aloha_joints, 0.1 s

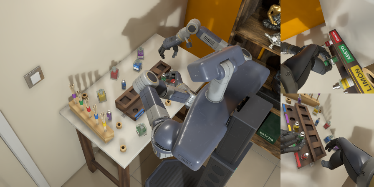R joints 80 71 -71 97 90 -78 -29, 462 -340 144, 0 0 -100, 76 65 0, 42, tips 14 18 124, 24 75 125, 6 75 125, -10 40 66, -22 40 59. L joints -38 89 -129 84 18 -83 50, 400 -229 87, 93 18 -33, -19 98 0, 22, tips 15 -28 124, 24 -65 125, 6 -64 126, -10 -43 56, -22 -42 50. Torso joints 529. Base. Camera -169 692 1382, 38 -47 -80, -77 -64 1
[-0.656, 1.561, -2.243, 1.473, 0.308, -1.447, 0.872, 0.23, 0.015, -0.028, 0.124, 0.024, -0.065, 0.125, 0.006, -0.064, 0.126, -0.010, -0.043, 0.056, -0.022, -0.042, 0.050, 1.396, 1.232, -1.236, 1.685, 1.567, -1.356, -0.505, 0.44, 0.014, 0.018, 0.124, 0.024, 0.075, 0.125, 0.006, 0.075, 0.125, -0.010, 0.040, 0.066, -0.022, 0.040, 0.059, 0.529, 0.000, 0.000, 0.000]

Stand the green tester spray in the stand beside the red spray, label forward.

[-0.642, 1.530, -2.247, 1.468, 0.247, -1.445, 0.861, 0.07, 0.016, -0.039, 0.121, 0.023, -0.061, 0.124, 0.006, -0.058, 0.123, -0.010, -0.043, 0.056, -0.022, -0.042, 0.050, 1.399, 1.227, -1.241, 1.686, 1.563, -1.352, -0.510, 0.43, 0.015, 0.018, 0.124, 0.024, 0.075, 0.125, 0.006, 0.074, 0.125, -0.010, 0.040, 0.066, -0.022, 0.040, 0.059, 0.531, 0.000, 0.000, 0.000]
